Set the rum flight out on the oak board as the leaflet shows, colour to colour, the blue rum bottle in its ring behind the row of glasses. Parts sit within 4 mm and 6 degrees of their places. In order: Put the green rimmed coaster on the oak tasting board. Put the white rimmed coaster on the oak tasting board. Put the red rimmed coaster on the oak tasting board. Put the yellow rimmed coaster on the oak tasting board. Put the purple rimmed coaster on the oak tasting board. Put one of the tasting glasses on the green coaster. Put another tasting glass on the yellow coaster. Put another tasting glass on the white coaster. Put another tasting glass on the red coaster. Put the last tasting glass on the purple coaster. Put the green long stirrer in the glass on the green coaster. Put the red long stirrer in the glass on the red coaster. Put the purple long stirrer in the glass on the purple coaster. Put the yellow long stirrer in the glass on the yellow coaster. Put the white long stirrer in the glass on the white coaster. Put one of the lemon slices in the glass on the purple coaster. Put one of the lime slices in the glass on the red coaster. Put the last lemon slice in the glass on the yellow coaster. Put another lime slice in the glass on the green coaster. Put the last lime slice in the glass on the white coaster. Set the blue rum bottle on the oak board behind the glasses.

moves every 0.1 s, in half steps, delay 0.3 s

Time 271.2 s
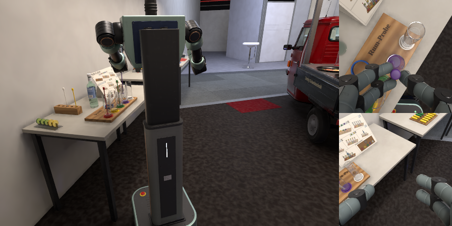C522 R500534692462564566587500550058t500462645i512537646m488536646e550563620 L396577688492595531596499528005t500513645i512488647m488495646e415552598

L500446497
L500444497
L503446500
L505452504
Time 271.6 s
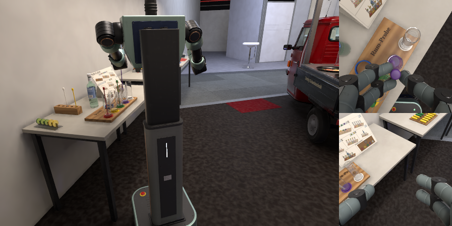C522 R500534692462564566587500550058t500462645i512537646m488536646e550563620 L396566688492595530596499528005t500513645i512488647m488495646e415547601

L506464505499500502500
L507474508
L505486504
hold
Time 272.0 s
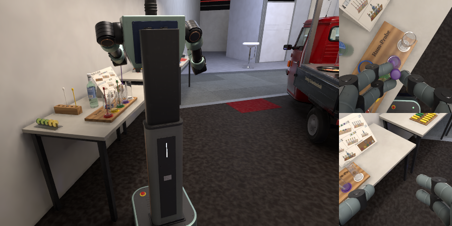C522 R500533692462564566587500550058t500462645i512537646m488536646e550563620 L397556690491595530596500528005t500513645i512488647m488495646e415542605

hold
L495500496500500497500
L492502494499500494500
L491506495501500493500
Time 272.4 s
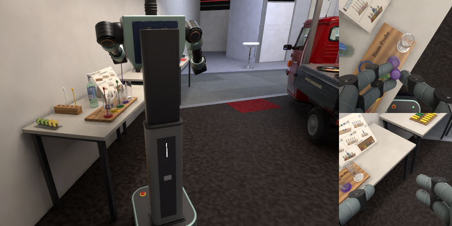C522 R500534692462564566587500550058t500462645i512537646m488536646e550563620 L397555691491595530596500528005t500513645i512488647m488495646e415540606

L492510497499500494500
L494516495
L498518496501500498500
L501522496501500498500
